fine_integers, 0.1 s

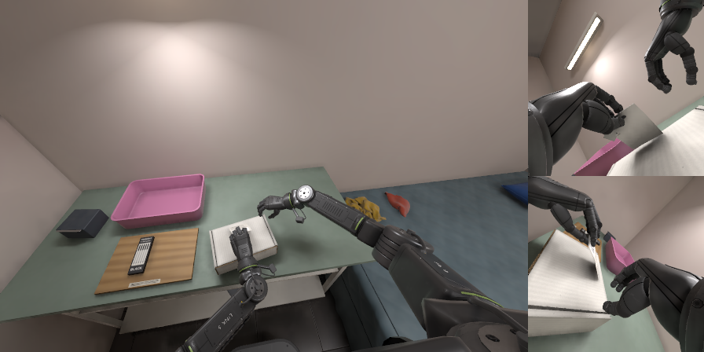R 553 -84 138, 10 33 -94, 28 90 34, 26, tips 13 20 105, 17 59 106, 4 59 105, -11 59 102, -23 61 92. L 487 18 152, 85 17 -50, -49 -9 -87, 0, tips 12 -34 104, 21 -41 104, 2 -43 105, -10 -37 100, -23 -39 92. Base. Head -9 43. Camera 136 -14 756, 72 -11 -68, -15 -99 0
55308,-8391,13759,4514,30082,5340,2629,1278,1985,10470,1730,5888,10571,377,5860,10499,-1054,5927,10233,-2285,6093,9197,48652,1845,15186,-16971,14034,-8086,0,1182,-3407,10383,2070,-4102,10386,189,-4255,10480,-978,-3679,10018,-2286,-3938,9171,0,0,0,-1508,7489

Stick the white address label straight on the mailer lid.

55038,-6106,13250,4160,30441,4320,2648,1210,2007,10467,1728,5883,10573,374,5844,10495,-1057,5889,10231,-2283,6089,9200,47602,1604,13627,-16993,14058,-8075,0,1582,-5407,9483,1670,-3102,9786,389,-3355,9980,-977,-3675,10014,-2267,-4022,9168,-10,7,0,-1503,7490
